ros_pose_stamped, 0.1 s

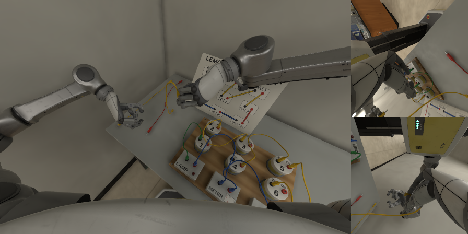R 422 1 322, 31 77 -56, -91 41 6, 0, tips 18 40 122, 19 61 123, 7 49 67, -11 47 60. L 441 153 188, 24 -85 -47, 91 4 40, 13, tips 16 -30 122, 18 -71 124, 7 -47 80, -11 -44 71. Base. Camera 128 3 618, 59 2 -81, 4 -100 0
right_pose: {position: {x: 0.4215, y: 0.0011, z: 0.3223}, orientation: {x: -0.467, y: 0.749, z: 0.275, w: 0.380}}
right_gripper: {position: 0.0000}
right_thumb: {thumb_x: 0.0180, thumb_y: 0.0402, thumb_z: 0.1222}
right_index: {index_x: 0.0190, index_y: 0.0608, index_z: 0.1233}
right_middle: {middle_x: 0.0070, middle_y: 0.0487, middle_z: 0.0673}
right_ring: {ring_x: -0.0111, ring_y: 0.0466, ring_z: 0.0604}
left_pose: {position: {x: 0.4408, y: 0.1534, z: 0.1876}, orientation: {x: 0.664, y: 0.543, z: -0.205, w: 0.472}}
left_gripper: {position: 0.0127}
left_thumb: {thumb_x: 0.0163, thumb_y: -0.0300, thumb_z: 0.1221}
left_index: {index_x: 0.0178, index_y: -0.0712, index_z: 0.1236}
left_middle: {middle_x: 0.0069, middle_y: -0.0466, middle_z: 0.0804}
left_ring: {ring_x: -0.0106, ring_y: -0.0435, ring_z: 0.0710}
base: {forward: 0.0000, left: 0.0000, turn_left: 0.000}

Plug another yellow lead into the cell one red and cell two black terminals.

right_pose: {position: {x: 0.4210, y: -0.0082, z: 0.3390}, orientation: {x: -0.492, y: 0.725, z: 0.276, w: 0.394}}
right_thumb: {thumb_x: 0.0170, thumb_y: 0.0472, thumb_z: 0.1192}
right_index: {index_x: 0.0202, index_y: 0.0540, index_z: 0.1203}
right_middle: {middle_x: 0.0069, middle_y: 0.0487, middle_z: 0.0672}
right_ring: {ring_x: -0.0110, ring_y: 0.0466, ring_z: 0.0604}
left_pose: {position: {x: 0.4615, y: 0.1363, z: 0.1739}, orientation: {x: 0.674, y: 0.526, z: -0.200, w: 0.478}}
left_gripper: {position: 0.0128}
left_thumb: {thumb_x: 0.0166, thumb_y: -0.0298, thumb_z: 0.1221}
left_index: {index_x: 0.0181, index_y: -0.0704, index_z: 0.1235}
left_middle: {middle_x: 0.0069, middle_y: -0.0466, middle_z: 0.0805}
left_ring: {ring_x: -0.0106, ring_y: -0.0435, ring_z: 0.0711}
base: {forward: 0.0000, left: 0.0001, turn_left: 0.000}
